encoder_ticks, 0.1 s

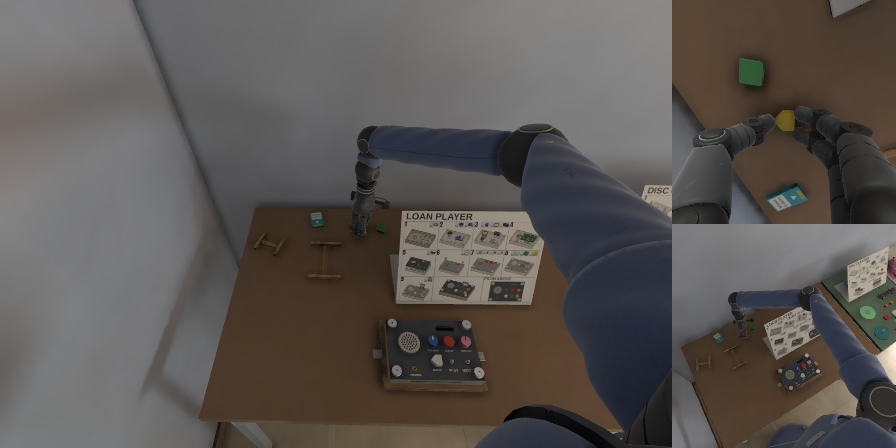R joints 72 32 -97 65 -69 -7 -18, 886 -297 37, 0 0 -100, -77 64 0, 22, tips 0 -23 176, 15 22 178, -15 22 178. Torso joints 908. Base. Camera 137 -25 923, 66 -15 -74, -23 -97 0
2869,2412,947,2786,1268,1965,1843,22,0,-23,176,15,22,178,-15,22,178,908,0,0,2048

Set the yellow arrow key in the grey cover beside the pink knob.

2874,2416,950,2795,1260,1966,1848,8,0,-14,173,15,15,176,-15,15,176,908,0,0,2048
